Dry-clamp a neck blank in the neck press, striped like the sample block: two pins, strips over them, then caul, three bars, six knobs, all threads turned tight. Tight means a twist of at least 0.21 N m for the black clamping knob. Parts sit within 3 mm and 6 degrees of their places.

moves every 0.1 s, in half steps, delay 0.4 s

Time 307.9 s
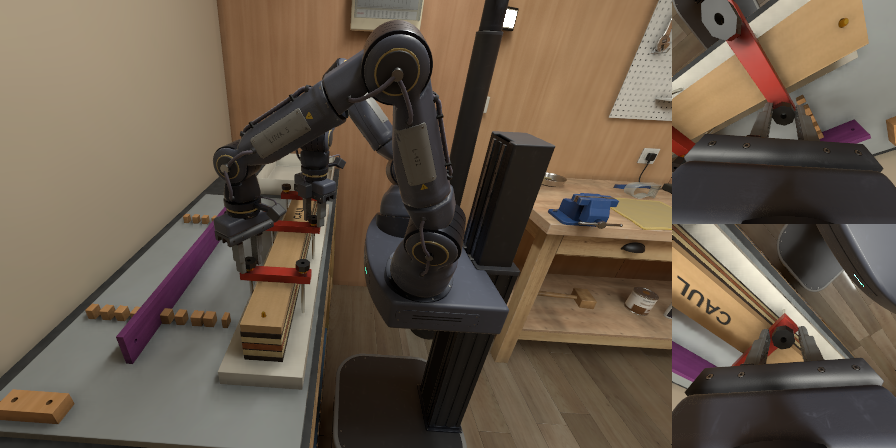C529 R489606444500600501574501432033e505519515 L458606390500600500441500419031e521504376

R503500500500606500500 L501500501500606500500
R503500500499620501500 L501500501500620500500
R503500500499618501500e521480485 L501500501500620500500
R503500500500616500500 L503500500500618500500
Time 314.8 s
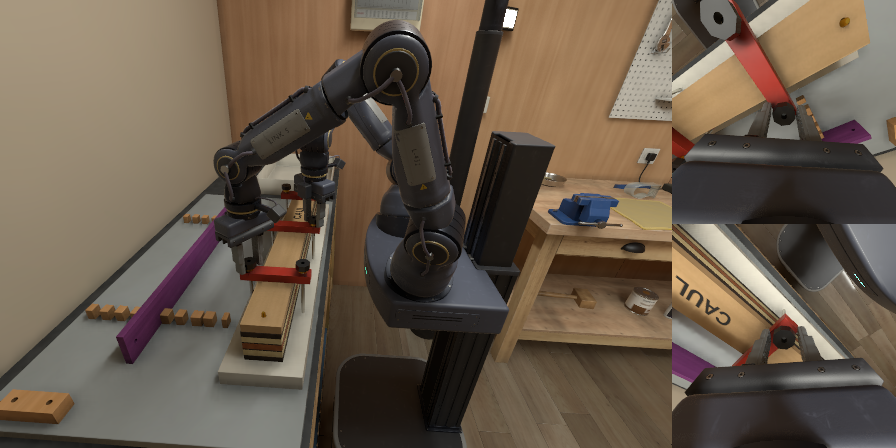C529 R489606444500600500574500433032e504520516 L458606390500600500441500419031e521504375

R503498500500606500500 L503498500500608500500
R503498500500618500500 L501498501500618500500
R503498500500618500500 L503498500500618500500
R503498500500620500500 L503498500500618500500
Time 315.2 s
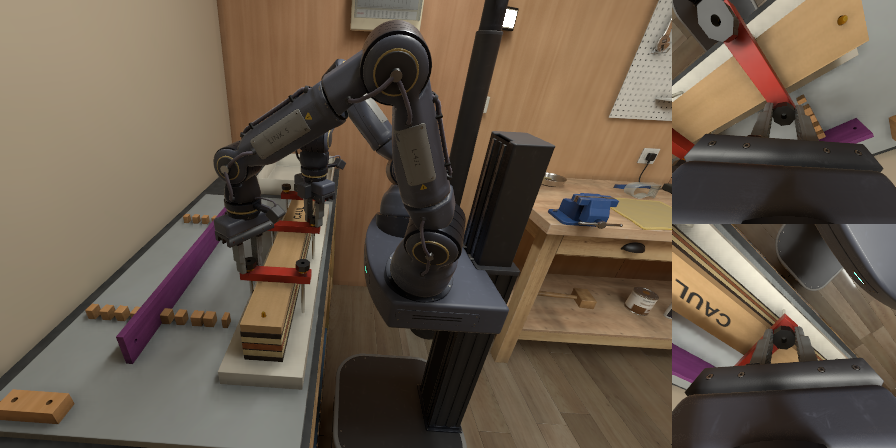C529 R489606444500600500562500422031e506518514 L458606390500600500429500430031e521504374

R503498500500622500500 L504498501500620500500
R503498500500620500500 L504498501500620500500
R501498501500620500500 L504498501501620499500
R501498501500618500500 L504498501501620499500
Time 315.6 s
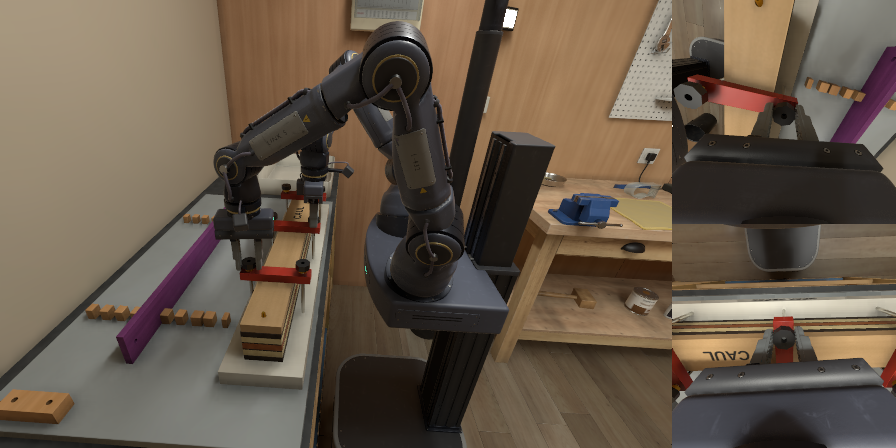C529 R489606444500600500491500400031e510513511 L458607390500600500400500499031e521505371

R501498501501618499500 L504498501500620500500
R504498501501616499500 L506498500500616500500
R504498501501620499500 L506498500499620499500e496512476
R504498501501618499500 L504498499499618499500
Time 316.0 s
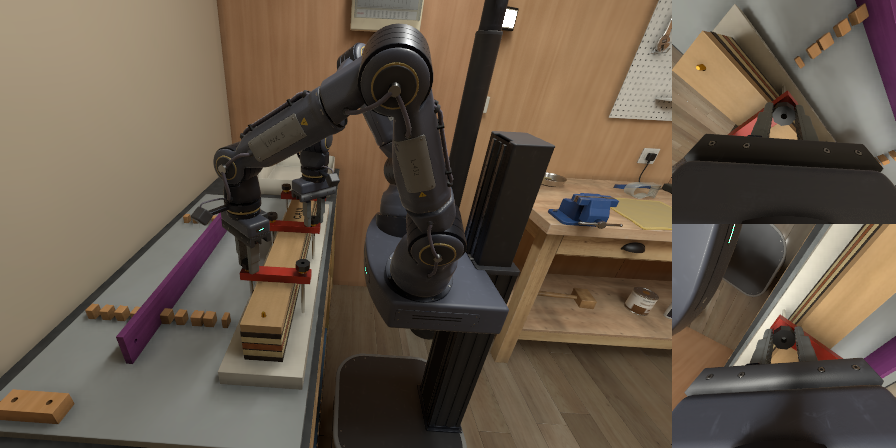C529 R489606444500600500416500446031e516508507 L457607390500600500437500578031e521506367

R504498501501620499500 L504498499499620499500
R504498501500616500500 L504498499499616499500
R504498501500618500500 L504498499499616499500
R504498501500620500500 L504498499499618499500
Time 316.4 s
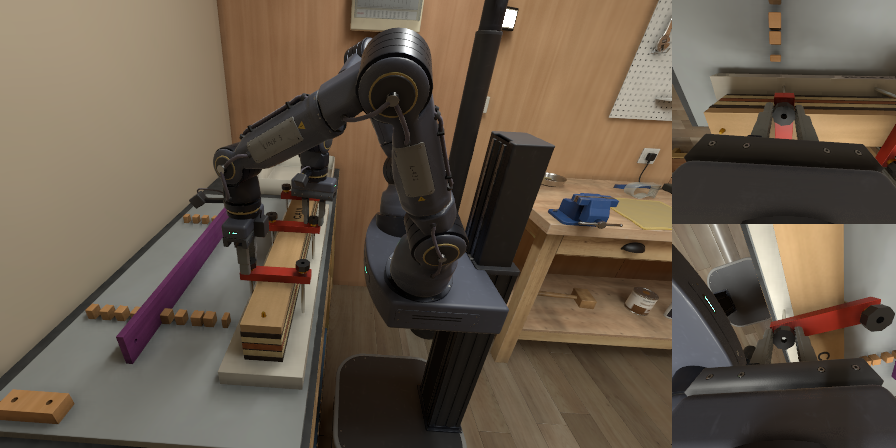C529 R489607444500600500410500543031e522504501 L457607390500600500533500594031e520509362

R504498501500618500500 L503498497499620499500
R504498501500618500500 L503498497499620499500
R503498500500620500500 L503498497499620499500
R503498500500618500500 L503498497500618500500
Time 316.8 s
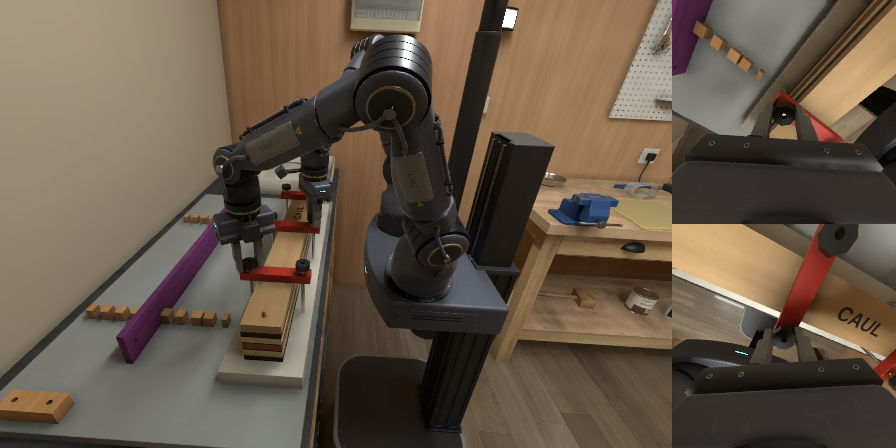C529 R489607444500600500477500597031e526502496 L457607390500600501594500534031e519511358

R503498500500618500500e512496483 L503498497500618500500e492518474
R503498500500620500500 L503498497499618501500
R503498500500618500500 L501498499499618501500
R503498500500618500500 L501498499500620500500
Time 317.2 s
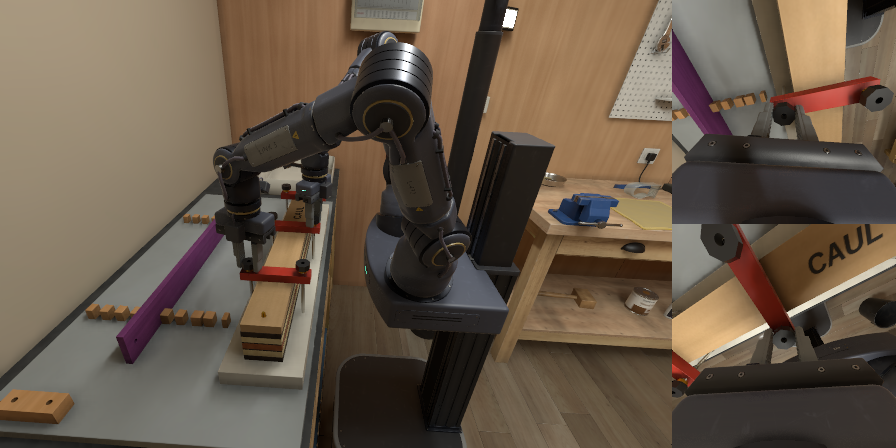C529 R489607444500600500562500579031e530500491 L458607390500600501585500447031e518513354

R503498500500592500500 L501498499500592500500
R503498500500546500500 L501498499499546501500
hold
hold
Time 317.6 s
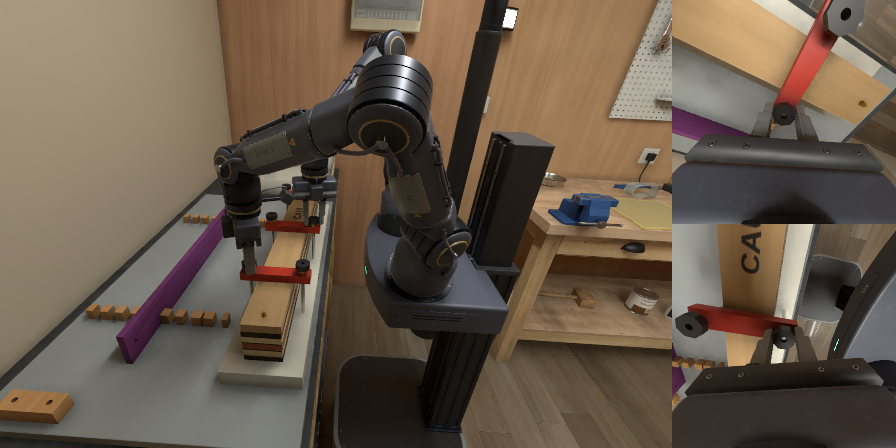C529 R489607444500600500599500512031e533500488 L458607390500600500523500403031e517516350

R503498500500500500511 L501498499499500501511
hold
hold
hold
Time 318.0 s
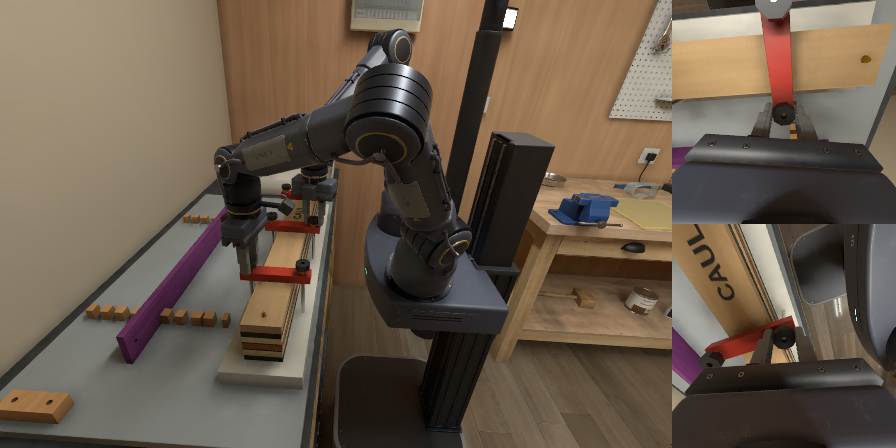C529 R489607444500600500595500470031e535499485 L458607390500600500480500402031e517518348

hold
hold
R501496501500492500500 L503494503500492500500
R501482501500454500500 L501480501500450500500
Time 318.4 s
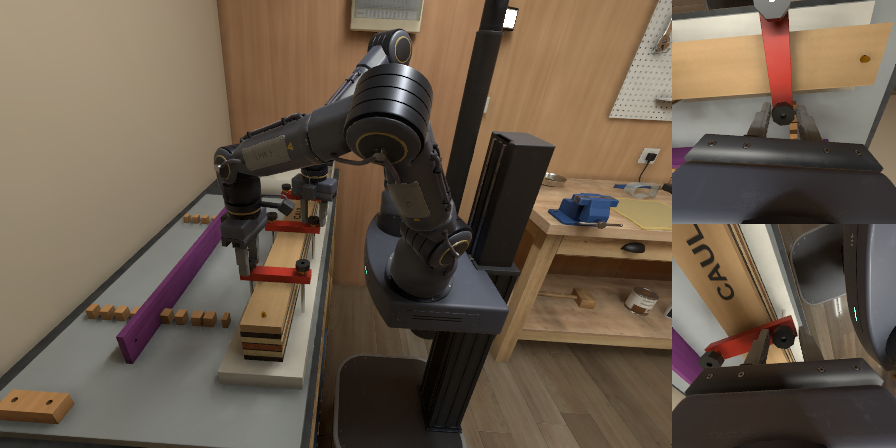C529 R489607444500600500595500470042e535499485 L458607390500600500480500402042e517518348

R503466503499412501500 L501466501500406500500
R500464508499394501500 L506464503500386500500
R495470518500390500500 L511468503500380500500
R487482532501390499500 L516482502500382500500
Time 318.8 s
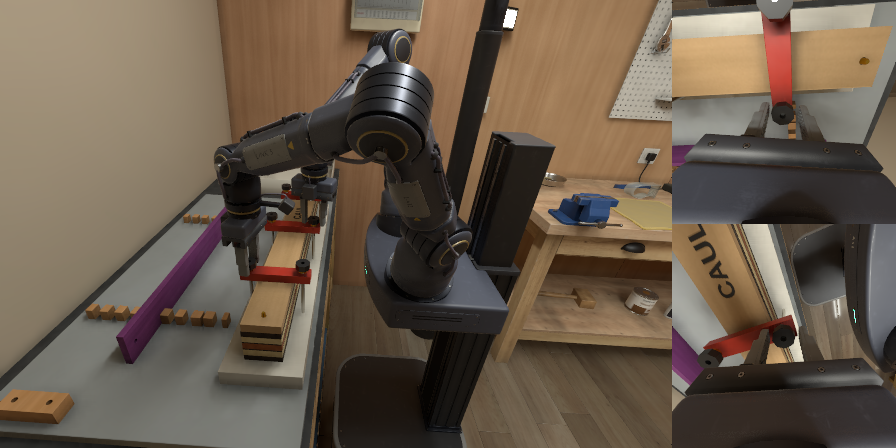C529 R489605444500600501599500485042e535499487 L458605390500600500496500400042e518517349

R479492548500390500500 L521492502500384500500
R472498560500388500500 L528496501500380500500
R471498567500388500500 L532496502500380500500e527484510
R468498573500388500500 L535498499500382500500
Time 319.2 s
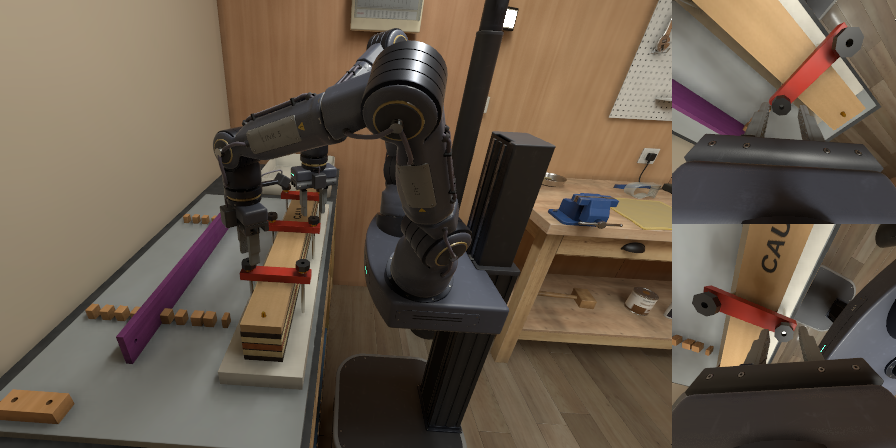C529 R487599448500600500579500561042e534499496 L459599390500600500574500433042e523511355

R465498579500388500500 L535500499500382500500
R463498580500390500500 L537498501500384500500
R463498580500390500500 L540496501500382500500
R465498581501390501500 L538498499500382500500
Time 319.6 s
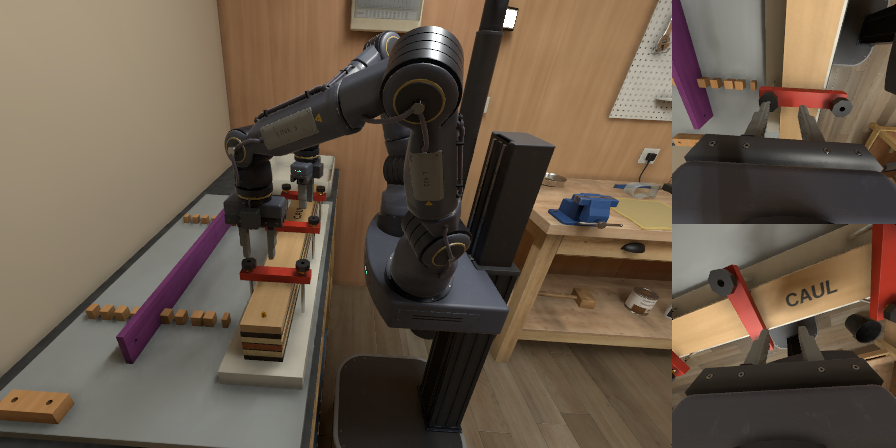C529 R481599460500600500517500599042e533500503 L465599390500600500600500506042e527508357

R465498579501388501500 L540498498500382500500
R466500574501388501500 L538498499500382500500
R468500570500388500500 L538498499500380500500
R472498560500390500500 L534498498500384500500
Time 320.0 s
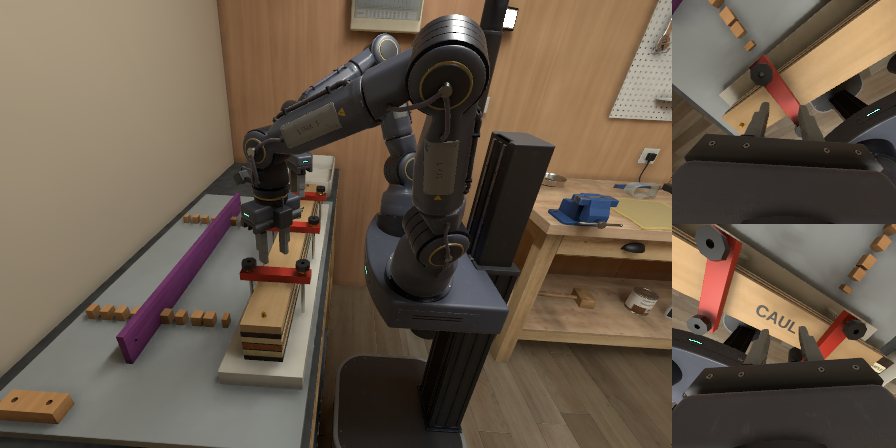C529 R473598477501600499438501579042e532502512 L473599390500600500558500581042e535504360

R476498553501386501500 L533498499500380500500
R485498537501390501500 L530498499500382500500
R493500521500390500500 L526498498501382501500
R497512508500388500500 L518498499501380501500
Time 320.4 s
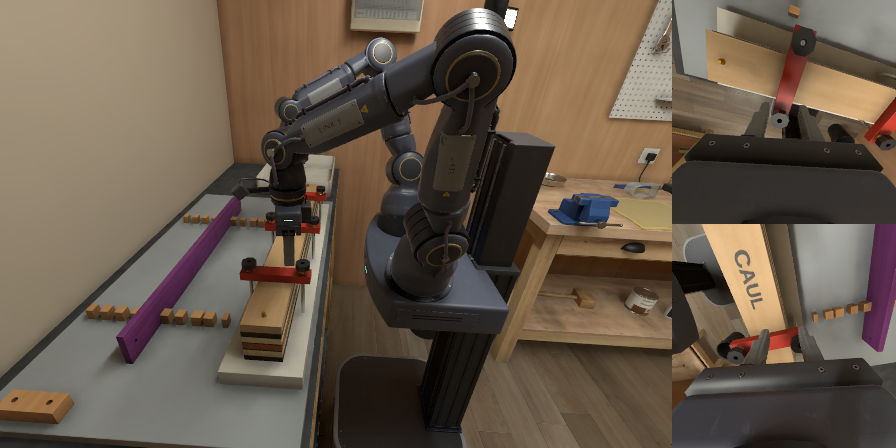C529 R466598493501600500400501507042e531505518 L480598389500600500473500596042e542502362

R500524503499390501500 L511500500500382500500
R501532499499390501500 L506512500500382500500
R503530500500396500500 L503526500500380500500
R503518500501436501500 L501532499500384500500
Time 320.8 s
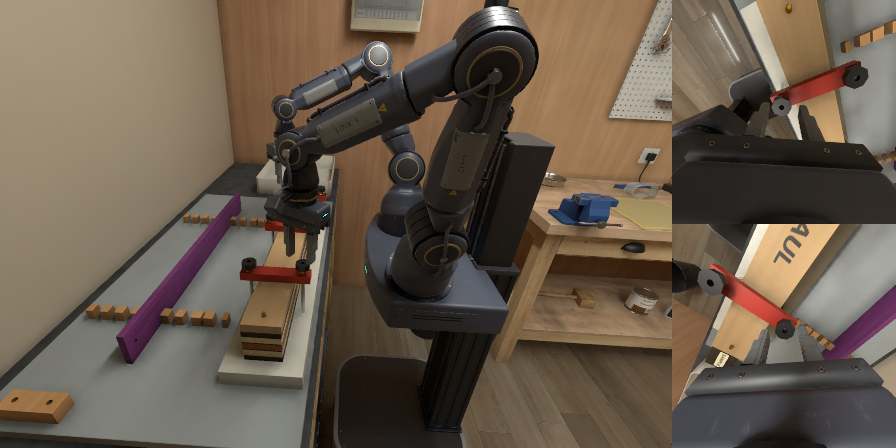C529 R462599500501600500436501423042e529507524 L486598389499600500404499529042e550501362

L503530500500390500500
L503516500500432500500
L503504500499476501500
L500500500500496503500
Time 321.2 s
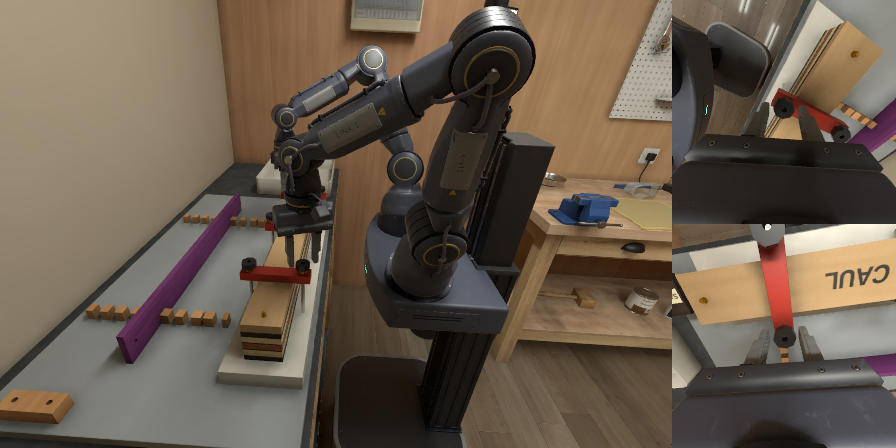C529 R462606501500600500500500400042e526510527 L487603389500600500418500443042e546501362

hold
L503498500500500500500
hold
hold
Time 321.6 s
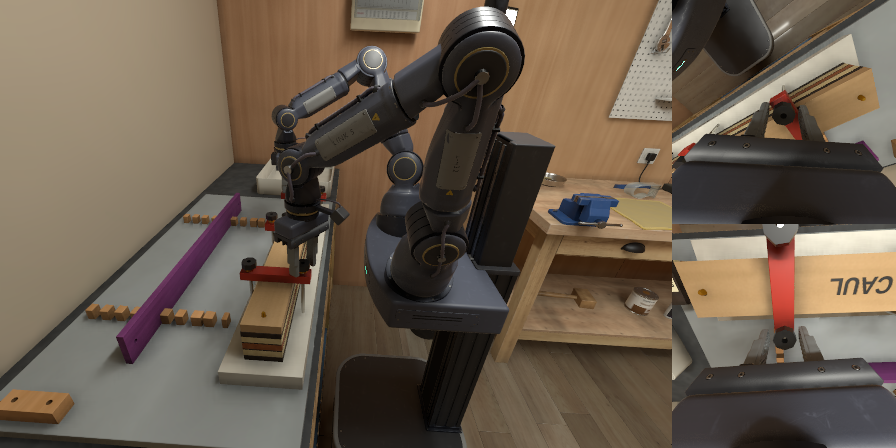C529 R462605500500600500501500400042e526510527 L487605389500600499439500421042e545501363

hold
R501498499
hold
hold
R501500499
hold
hold
R503498500500500500460 L501500499500500500460
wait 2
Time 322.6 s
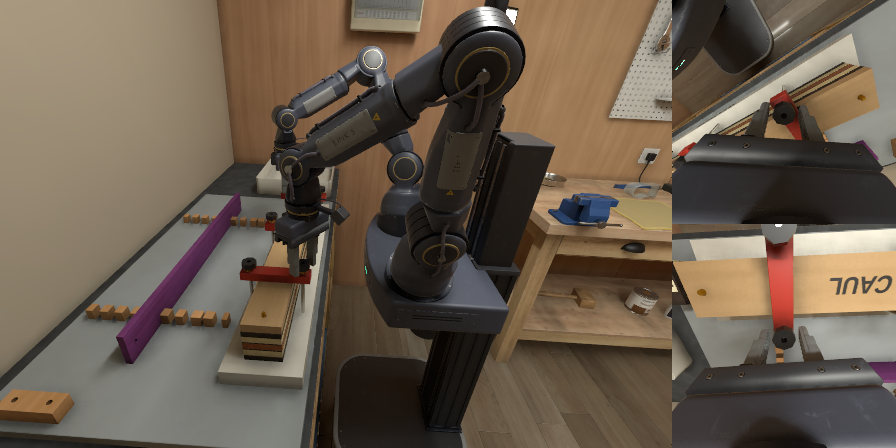C529 R462606500500600500501500400042e526510527 L487605389500600500439500421042e545501363

hold
hold
L501498499
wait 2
R501498499500526500500 L501498499500526500500
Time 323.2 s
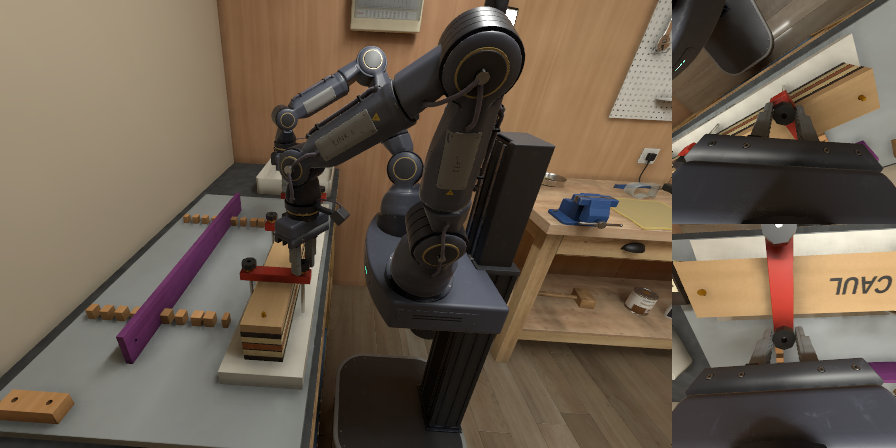C529 R462605500500600500501500400031e526510527 L487605389500600500439500421031e545501363

R501498499500574500500 L501498499500574500500
R503498500500608500500 L501498499500608500500
R503498500500616500500 L503498500500616500500
R503498500500616500500 L503498500500618500500
R503498500500620500500 L503498500500620500500
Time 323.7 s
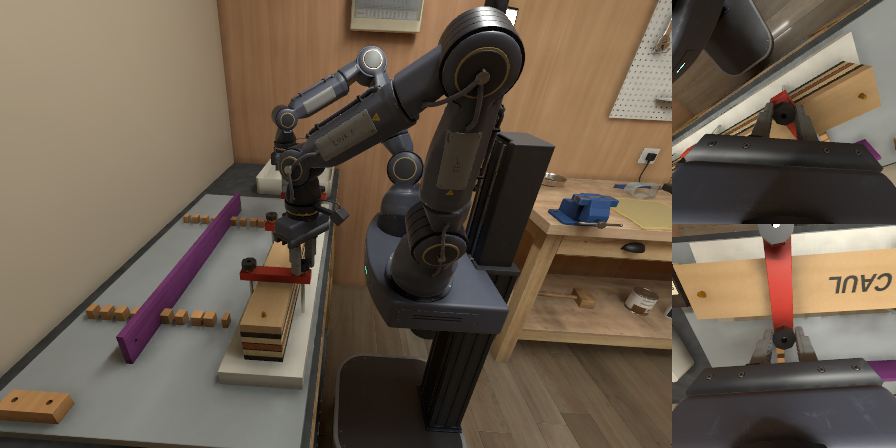C529 R462605500500600500493500400031e526510526 L487605389500600500433500426030e545501363

R503498500500618500500 L503498500500616500500
R503498500500620500500 L503498500499620499500
R503498500500616500500 L503498500499618499500
R503498500500620500500 L503498500500620500500
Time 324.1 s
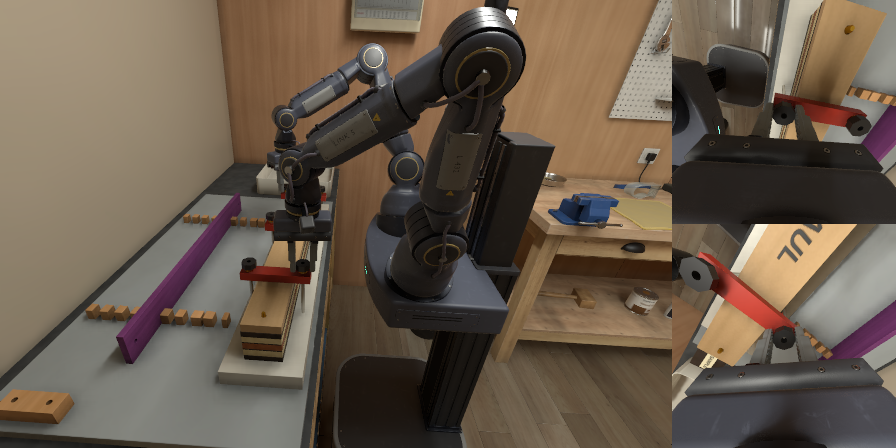C529 R462606500500600500420500439031e526508523 L487605389500600500400500502030e545501362

R503498500500622500500 L504498499499620499500
R504498501500618500500 L504498499499618499500
R504498501500618500500 L504498499499620499500
R504498501500618500500 L504498499499620499500
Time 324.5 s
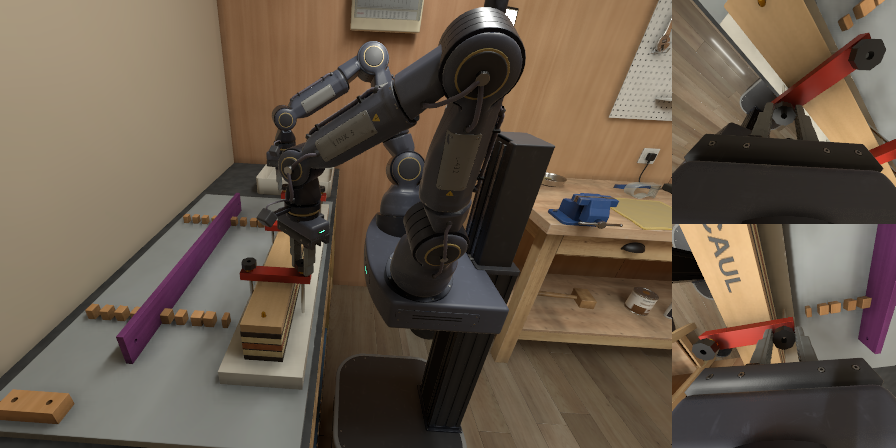C529 R462606500500600500403500523031e527507519 L486606389499600500438500579030e545502362

R506498500500618500500 L504498499499618499500
R504498499500618500500 L504498499499618499500e494504491
R504498499500618500500 L503498497499618499500
R504498499500620500500 L503498497500620500500
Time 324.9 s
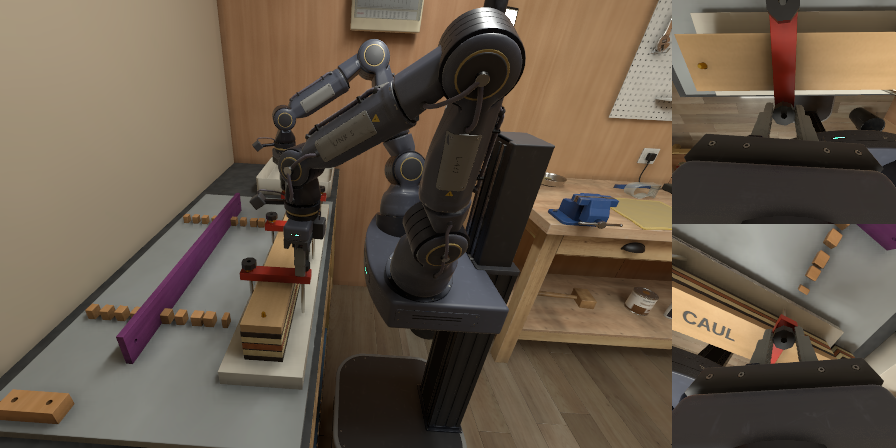C529 R462606500500600500459500591031e527505515 L486606389500600501524500597030e545502362

R504498499500618500500 L503498497500618500500
R504498499500616500500 L503498497500618500500
R504500499500620500500 L503498497500620500500
R504500499500616500500 L503498497500618500500
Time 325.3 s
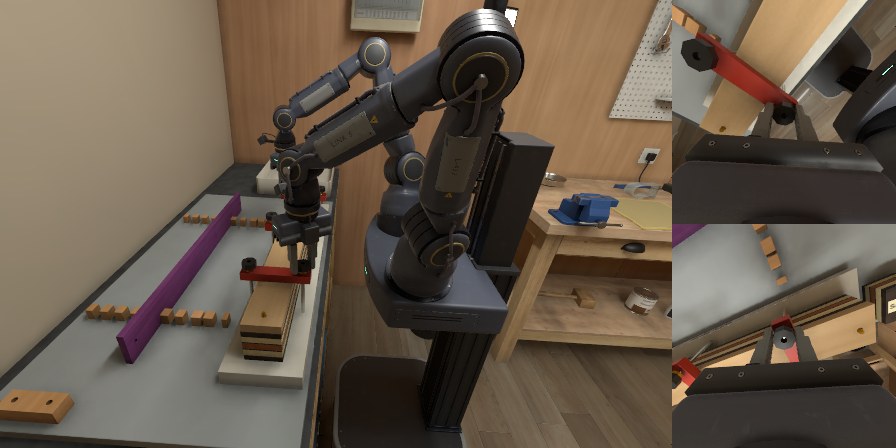C529 R462606500500600500556500583031e527504510 L486606389500600500595499531030e544502360

R504500499500618500500 L503498497500618500500
R503500497500620500500 L503498497500620500500
R503500497500620500500 L501498499500620500500
R503500497500620500500 L501498499500620500500
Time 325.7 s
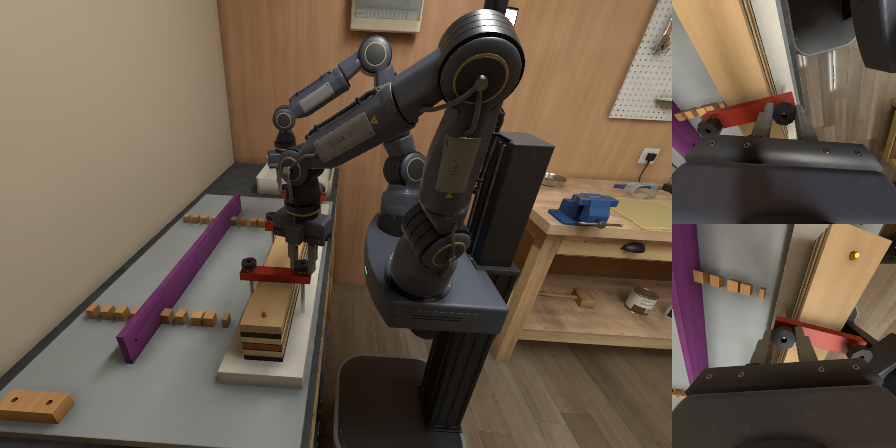C529 R462606500500600500598500519031e527503506 L487606389500600500589500454030e544502360

R501498499500590500510 L501498499500592500511
R501498499500542500500 L501498499500544500500
hold
hold
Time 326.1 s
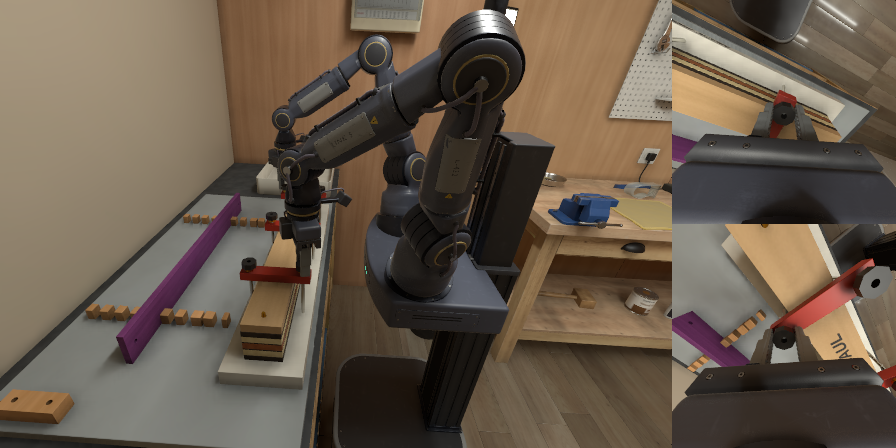C529 R462606500500600500568500427031e526502498 L487606389500600500508500400030e544503359

hold
R503500500500500500500
R503500500500474500500 L503500500500472500500
R503500500500426500500 L503500500499426501500
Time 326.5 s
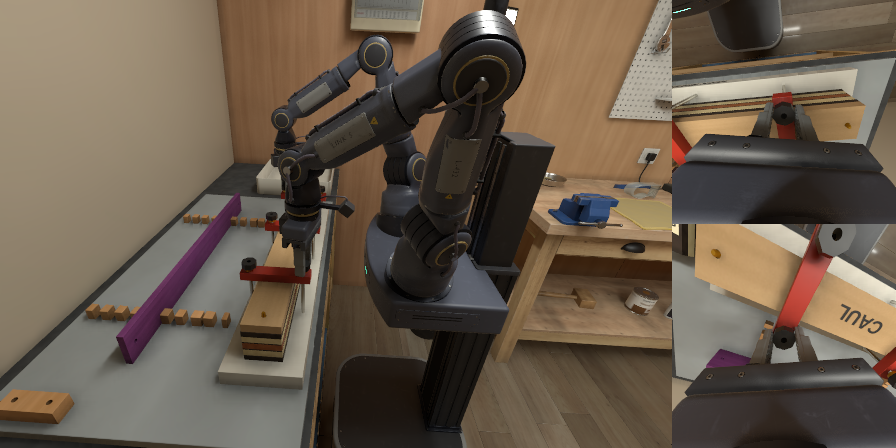C529 R462606500500600500544500410032e526502496 L487606389500600500478500403032e544503359

R501498501500392500500 L501498501499392501500
R501498501500382500500 L501498501500382500500
R501498501500380500500 L501498501500380500500
R503498500499380499500 L503500500500380500500
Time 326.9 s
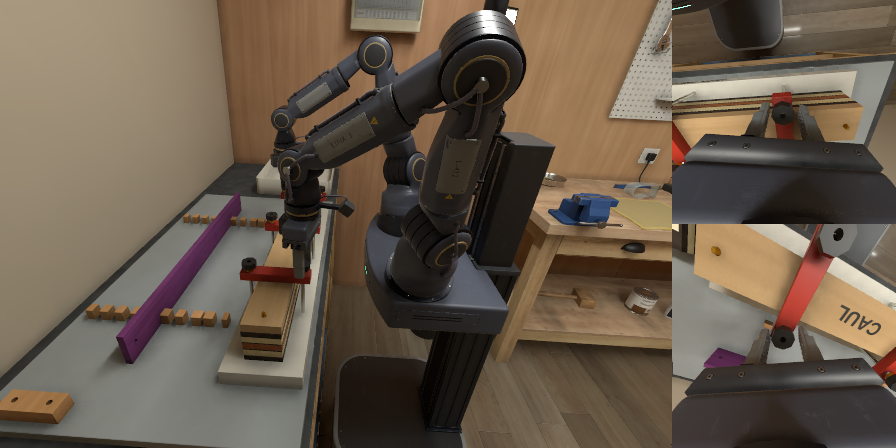C529 R462606500500600500557500418041e526502498 L487606389500600500494500400041e544503359

R503498500499382499500 L503500500500380500500
R503498500500380500500 L503498500500380500500
R503500500500382500500 L503498500499384501500
R503500500500382500500 L503498500499382501500
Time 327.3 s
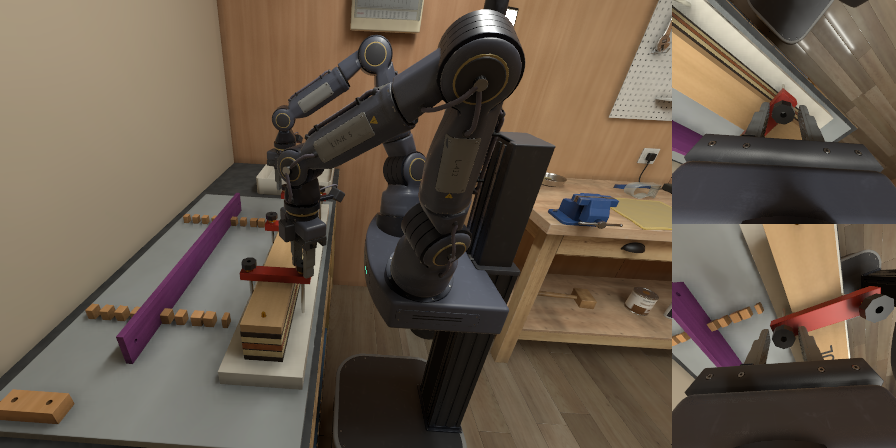C529 R462606500500600501600500492041e527503505 L487606389501600500573499431041e544502360

R501498501499382501500 L501500501500380500500
R501498501500382500500 L501500501500382500500
R503500500500380500500 L503498500500380500500
R501500499500380500500 L501498499500380500500
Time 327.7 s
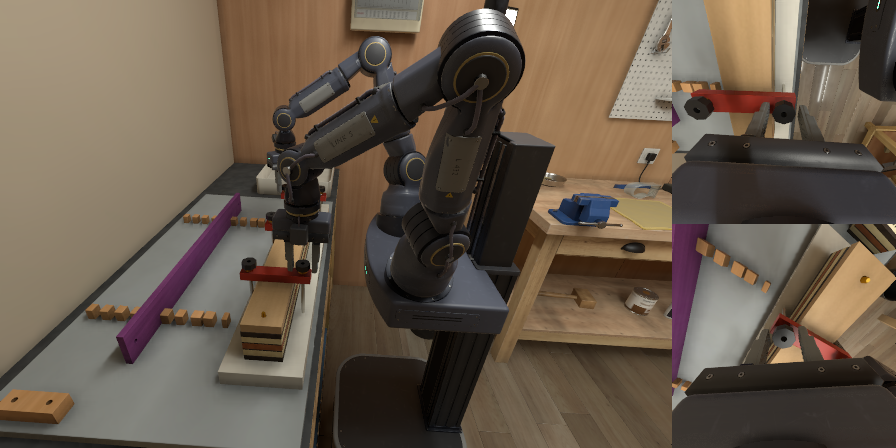C529 R462606500500600500568500574041e527504510 L487606389500600500599500515041e544502361

R503498500500382500500 L503500500500382500500
R503498500500384500500 L503500500499382501500
R503498500500382500500 L501498501499382501500
R501500501500380500500 L501498501501380501500
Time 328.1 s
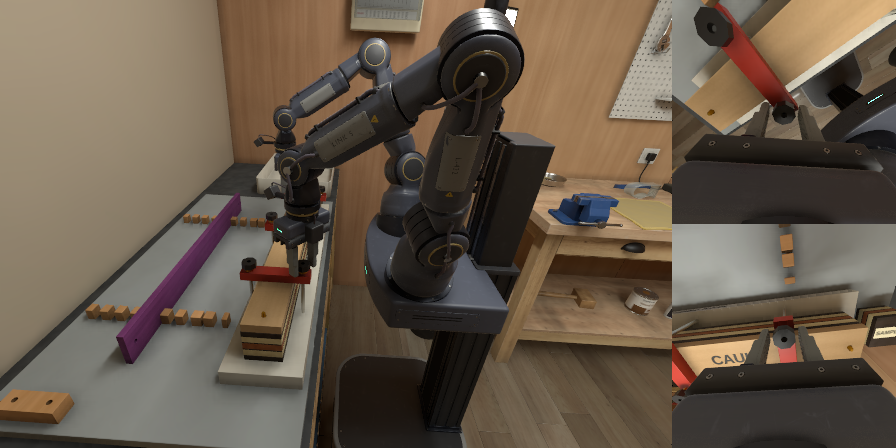C529 R462606500500600500485500599041e527505515 L487606389501600500550500587041e544502361

R501500501500382500500 L501500499501382501500
R503498500500382500500 L501500499500382500500
R501498499500382500500 L503498500500380500500
R501500499500382500500 L503498500499382501500
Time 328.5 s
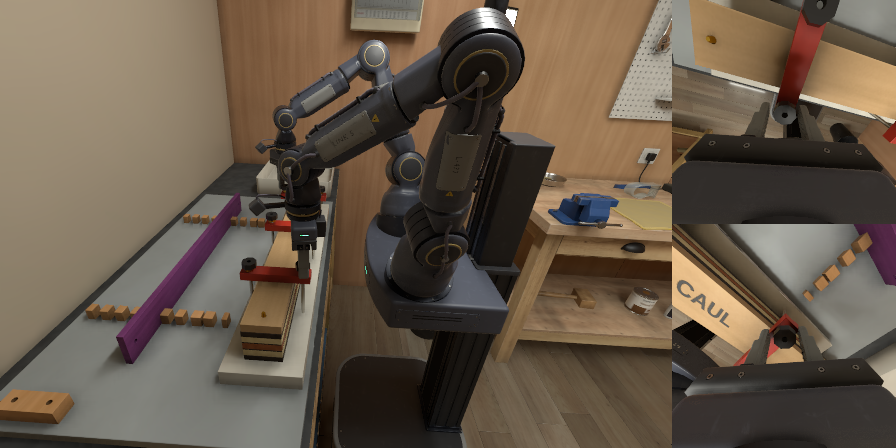C529 R462606500500600500419500559041e527506518 L487606389500600500474500597041e544502362

R503500500500382500500 L503498500499382501500
R503498500500382500500 L501498501501382501500
R503498500499380501500 L501500501501380501500
R501498501499382501500 L501500499500382500500
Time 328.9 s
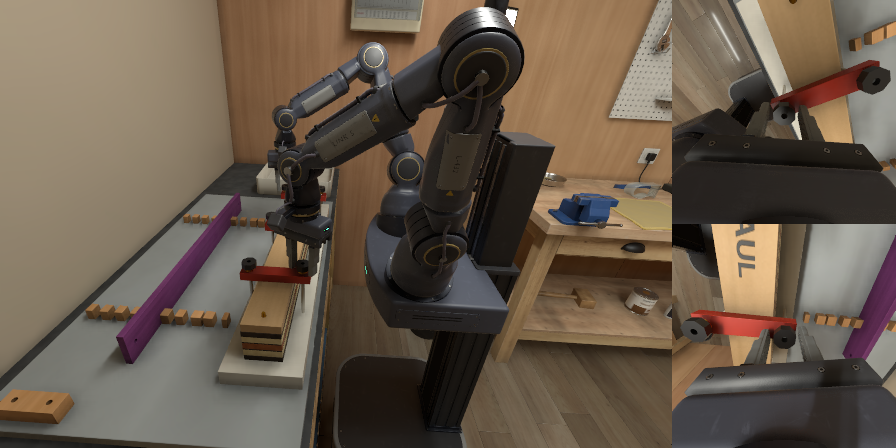C529 R462606500501600500403500474041e526508522 L487606389500600500408500540041e545501362

R501498501500408500500 L501498499500408500500
R501500499500456500500 L503498500500456500500
hold
hold
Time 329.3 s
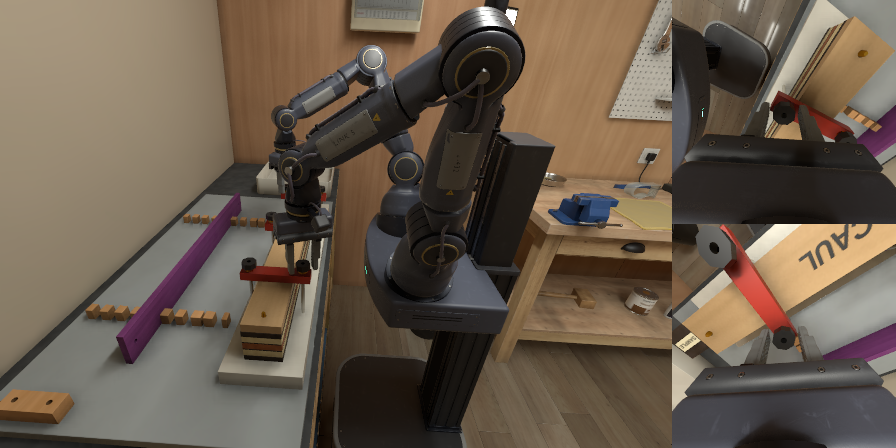C529 R462606500500600500460500408041e526510526 L487606389500600500412500453041e545501363

hold
R503498500500502500460 L501500499499500501460
hold
hold
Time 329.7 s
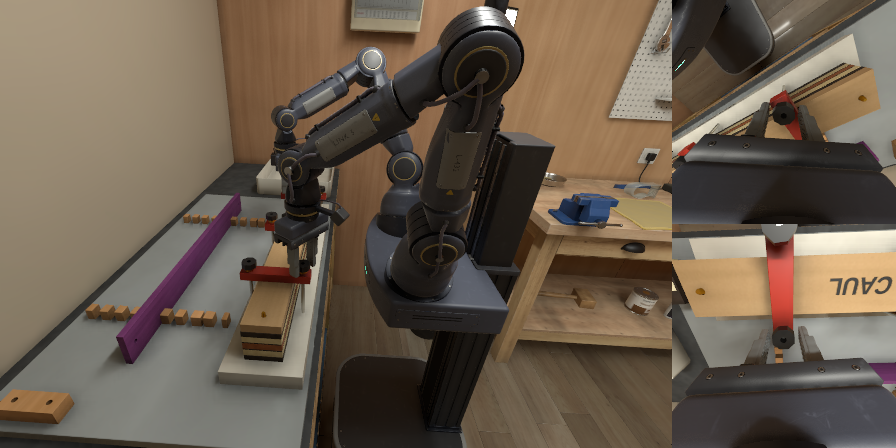C529 R462606500500600500502500400041e526511527 L487606389500600500439500421041e545501363

L501498501
hold
hold
R501498499500526500500 L500498500500528500500
R501498499500574500500 L500498500500576500500
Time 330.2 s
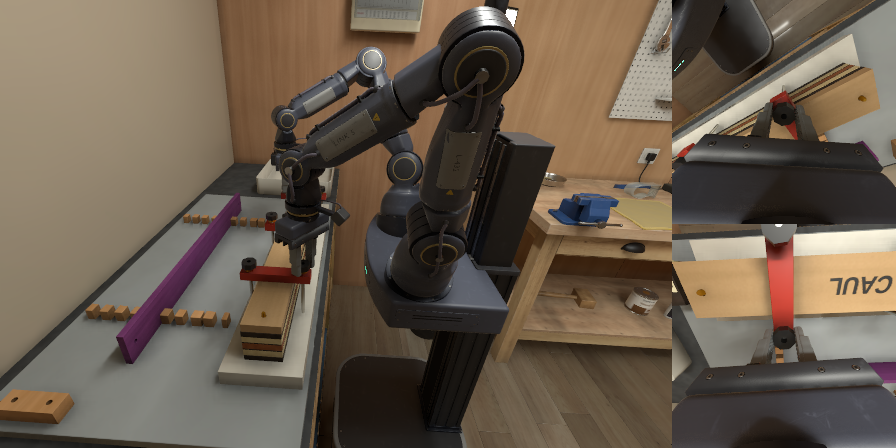C529 R462606500500600500501500400029e526511527 L487606389500600499439499421031e545501363

R501498499500606500500 L500498500500606500500e499502490
R503498500500618500500 L501498501501618499500
R503498500500620500500 L503498500501622499500
R503498500500620500500 L503498500500620500500
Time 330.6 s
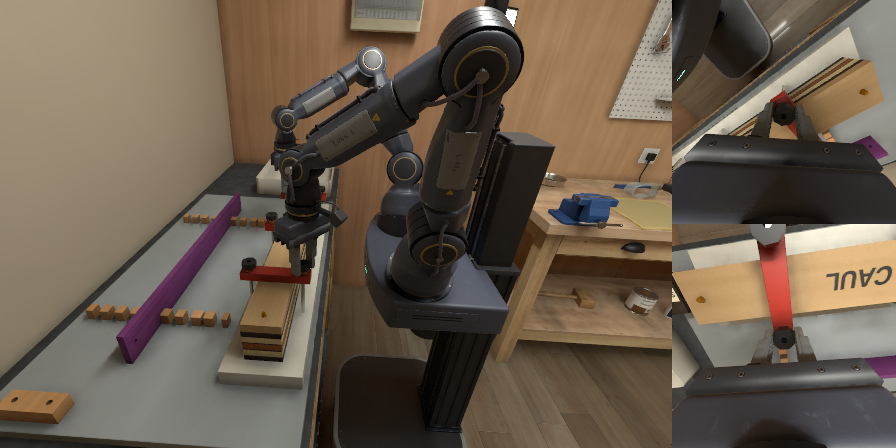C529 R462606500500600500486500401029e526510527 L487606389500600499427500431031e545501363

R503498500500620500500 L503498500500620500500
R503498500500620500500 L503498500499620499500
R503498500500620500500 L503498500499620499500
R503498500500620500500 L504498501499620499500
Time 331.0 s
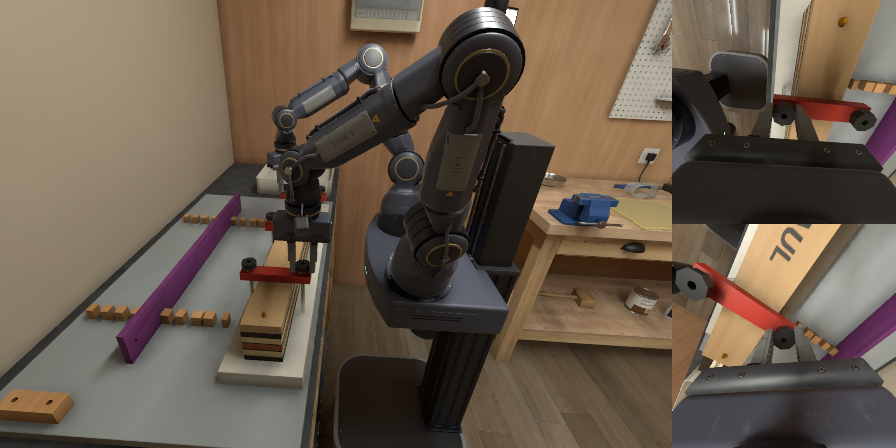C529 R462606500500600500415500448029e526508523 L486606389499600500401499512031e545502362

R503498500500618500500 L506498500499620499500
R504498501500620500500 L504498499499620499500
R504498501500620500500 L504498499499620499500
R504498501500618500500 L504498499499620499500
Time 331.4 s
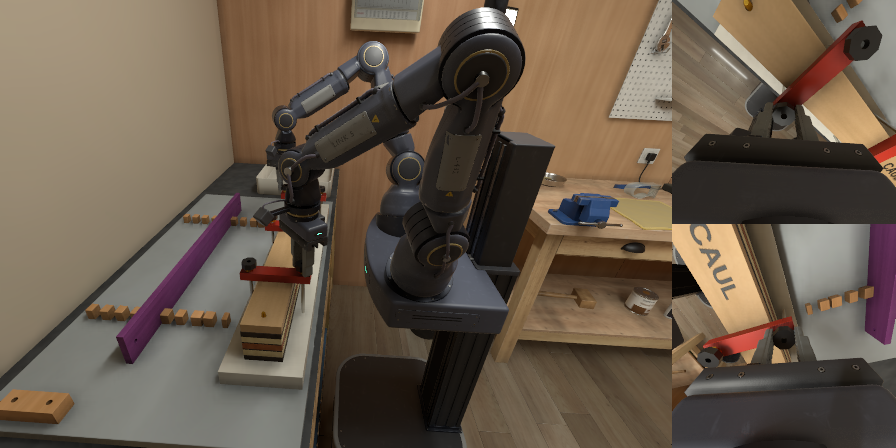C529 R462606500500600500411500545029e527506519 L486606389499600500458499591031e545502361

R506498500500618500500 L506498497499618499500
R504498499500620500500 L506498497497620500500
R504498499500618500500 L504498496497618500500
R504498499500620500500 L504498496499620499500
